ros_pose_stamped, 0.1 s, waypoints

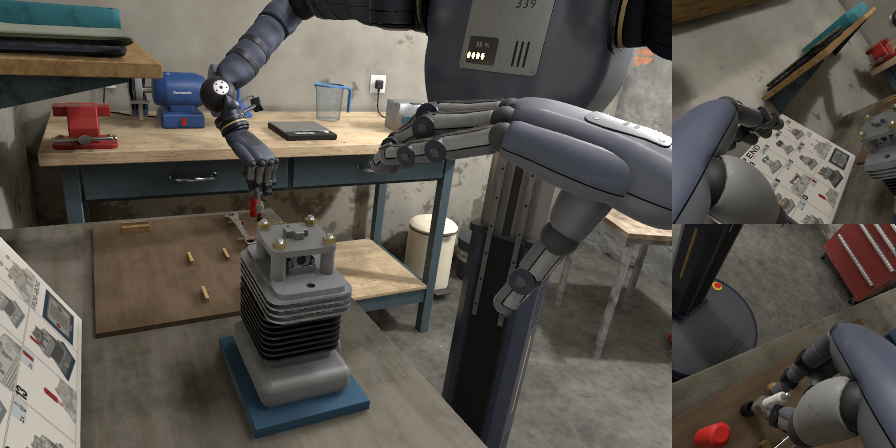R 200 -439 937, 0 0 -100, -13 99 0, 0, tips 15 37 124, 16 57 125, 7 44 65, -10 41 58, -21 41 53. L 594 195 1166, 3 -65 -76, -4 76 -65, 96, tips 15 12 123, 21 -106 124, 4 -107 125, -13 -107 121, -28 -103 103. Base. Camera 895 335 1286, -72 -58 -36, -65 76 7
right_pose: {position: {x: 0.1995, y: -0.4390, z: 0.9373}, orientation: {x: 0.067, y: -0.998, z: 0.001, w: 0.001}}
right_gripper: {position: 0.0000}
right_thumb: {thumb_x: 0.0150, thumb_y: 0.0371, thumb_z: 0.1241}
right_index: {index_x: 0.0159, index_y: 0.0569, index_z: 0.1255}
right_middle: {middle_x: 0.0065, middle_y: 0.0440, middle_z: 0.0653}
right_ring: {ring_x: -0.0100, ring_y: 0.0406, ring_z: 0.0579}
right_little: {little_x: -0.0214, little_y: 0.0407, little_z: 0.0525}
left_pose: {position: {x: 0.5940, y: 0.1954, z: 1.1657}, orientation: {x: -0.022, y: 0.939, z: -0.344, w: 0.009}}
left_gripper: {position: 0.0960}
left_thumb: {thumb_x: 0.0153, thumb_y: 0.0124, thumb_z: 0.1229}
left_index: {index_x: 0.0213, index_y: -0.1058, index_z: 0.1242}
left_middle: {middle_x: 0.0044, middle_y: -0.1066, middle_z: 0.1250}
left_ring: {ring_x: -0.0126, ring_y: -0.1069, ring_z: 0.1215}
left_little: {little_x: -0.0279, little_y: -0.1030, little_z: 0.1030}
base: {forward: 0.0000, left: 0.0000, turn_left: 0.000}

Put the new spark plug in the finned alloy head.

right_pose: {position: {x: 0.2130, y: -0.4250, z: 0.9552}, orientation: {x: 0.065, y: -0.998, z: 0.001, w: 0.002}}
right_thumb: {thumb_x: 0.0162, thumb_y: 0.0503, thumb_z: 0.1198}
right_index: {index_x: 0.0178, index_y: 0.0434, index_z: 0.1199}
right_middle: {middle_x: 0.0065, middle_y: 0.0439, middle_z: 0.0633}
right_ring: {ring_x: -0.0095, ring_y: 0.0412, ring_z: 0.0564}
right_little: {little_x: -0.0212, little_y: 0.0412, little_z: 0.0511}
left_pose: {position: {x: 0.5938, y: 0.1957, z: 1.1658}, orientation: {x: -0.023, y: 0.939, z: -0.343, w: 0.008}}
left_thumb: {thumb_x: 0.0158, thumb_y: 0.0116, thumb_z: 0.1235}
left_index: {index_x: 0.0213, index_y: -0.1060, index_z: 0.1243}
left_middle: {middle_x: 0.0039, middle_y: -0.1060, middle_z: 0.1254}
left_little: {little_x: -0.0281, little_y: -0.1047, little_z: 0.1025}
base: {forward: -0.0002, left: 0.0000, turn_left: 0.000}
